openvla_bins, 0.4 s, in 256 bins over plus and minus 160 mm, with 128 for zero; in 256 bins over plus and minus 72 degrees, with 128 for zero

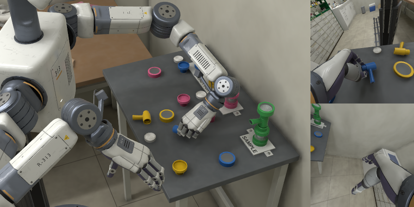R -49 172 1122, 1 75 66, 99 9 -11, 96, tips 15 -12 123, 21 106 124, 4 106 125, -13 107 122, -28 104 102. L 101 95 1621, -24 57 78, 70 -45 55, 7, tips 15 -31 124, 16 -63 125, 7 -43 71, -10 -41 63, -21 -39 57. Base. Camera 1186, -1 -75 -66

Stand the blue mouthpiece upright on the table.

128 128 128 128 128 128 255 128 128 128 128 128 128 128 128 128 128 128 128 128 128 128 142 113 129 108 122 72 0 128 127 128 128 128 128 128 128 124 128 128 126 128 128 126 128 128 128
